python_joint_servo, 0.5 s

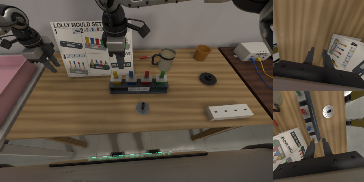R joints 105 6 -103 85 -75 80 -11, 432 34 241, 1 0 -100, -100 6 -1, 26. L joints 89 56 -97 81 -89 82 -68, 500 356 171, 0 -1 -100, 100 -5 0, 28. Torso joints 429. Base. Head -4 57. Camera 110 -5 528, 54 -3 -84, -6 -100 0
right.servo_j([1.826, 0.112, -1.801, 1.479, -1.306, 1.397, -0.195])
right.gripper.move(0.026)
left.servo_j([1.561, 0.978, -1.698, 1.410, -1.549, 1.433, -1.192])
left.gripper.move(0.028)
torso.move(0.429)
base.move(0.000, 0.000, 0.000)
head.move(-0.064, 0.994)

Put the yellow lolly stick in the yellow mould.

right.servo_j([1.861, 0.172, -1.781, 1.572, -1.284, 1.418, -0.162])
left.servo_j([1.561, 0.978, -1.698, 1.411, -1.550, 1.434, -1.191])
